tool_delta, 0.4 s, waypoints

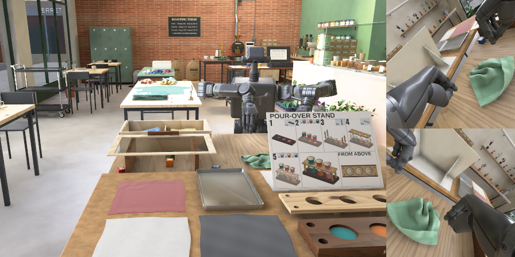R 294 433 1579, 0 99 -17, -1 -17 -99, 0, tips 12 47 120, 23 47 124, 3 53 127, -13 51 122, -28 53 109. L 488 432 1531, -10 99 -14, 57 17 81, 0, tips 14 -49 116, 24 -47 125, 3 -47 124, -12 -51 122, -27 -53 109. Base. Camera 1391, 0 26 97, 100 0 0

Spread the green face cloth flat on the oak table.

R486488519507501495544t500469502i502530503m500521499r500525500l500522500 L522499524493497483541t497533504i502470505m499472503r500481500l500480500 B500500500
